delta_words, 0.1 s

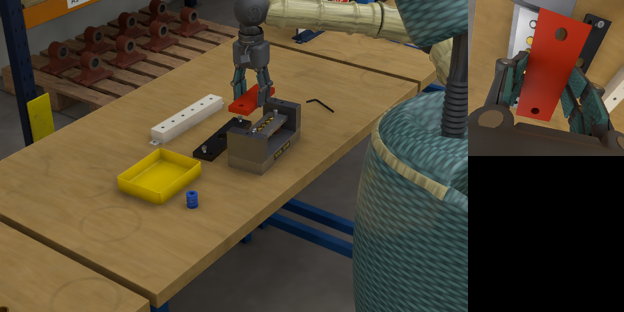R 23 892 1800, 0 100 -1, -87 0 50, 56. Base. Camera 1051, -1 51 86, 100 3 0

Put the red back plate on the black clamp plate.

R left 42 up 1 away 23 tipaway 0 close 10 B500500500
